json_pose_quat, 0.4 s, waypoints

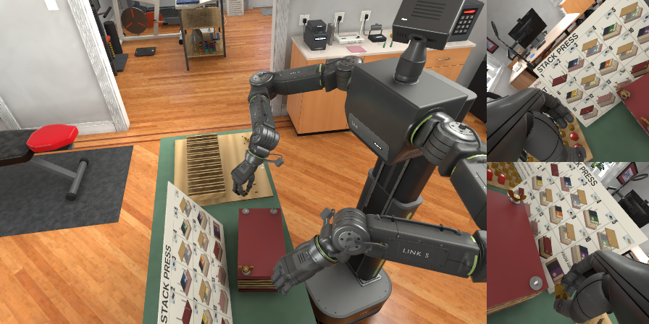R 520 -61 170, -1 -1 -100, 96 29 -1, 8, tips 13 27 104, 20 46 104, 6 49 105, -8 36 47, -18 35 43. L 542 305 266, 0 0 -100, -99 17 0, 34, tips 12 -16 104, 17 -62 106, 4 -62 105, -11 -63 102, -23 -65 92. Base. Camera 744 572 922, -24 -70 -68, -94 35 -2
{"right": {"position": [0.520, -0.061, 0.170], "rotation": [0.002, -0.594, -0.805, 0.006], "gripper": 0.008, "thumb": [0.013, 0.027, 0.104], "index": [0.020, 0.046, 0.104], "middle": [0.006, 0.049, 0.105], "ring": [-0.008, 0.036, 0.047], "little": [-0.018, 0.035, 0.043]}, "left": {"position": [0.542, 0.305, 0.266], "rotation": [0.002, 0.646, -0.764, 0.000], "gripper": 0.034, "thumb": [0.012, -0.016, 0.104], "index": [0.017, -0.062, 0.106], "middle": [0.004, -0.062, 0.105], "ring": [-0.011, -0.063, 0.102], "little": [-0.023, -0.065, 0.092]}, "base": [0.000, 0.000, 0.000]}

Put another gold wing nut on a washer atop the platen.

{"right": {"position": [0.530, -0.023, 0.146], "rotation": [0.000, -0.576, -0.817, 0.002], "gripper": 0.000, "thumb": [0.014, 0.038, 0.101], "index": [0.019, 0.043, 0.103], "middle": [0.005, 0.043, 0.103]}, "left": {"rotation": [-0.002, 0.646, -0.764, 0.002], "gripper": 0.035, "index": [0.017, -0.063, 0.106], "middle": [0.004, -0.063, 0.105], "little": [-0.023, -0.066, 0.091]}, "base": [0.000, 0.001, 0.000]}
